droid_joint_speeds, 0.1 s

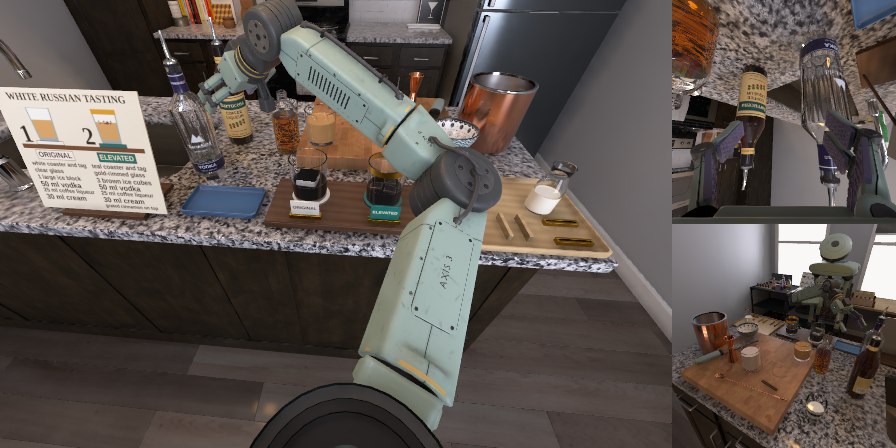R joints 27 100 -65 86 89 -62 11, 849 303 204, 49 64 -59, -80 60 0, 98. Torso joints 609. Base. Head 5 45. Camera 237 7 427, 71 6 -71, 9 -100 0

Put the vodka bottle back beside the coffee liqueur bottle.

[-0.11, 0.02, -0.01, 0.33, -0.15, -0.02, 0.44, 0.19, 0.000, 0.000, 0.000, 0.00, 0.00, 0.00]
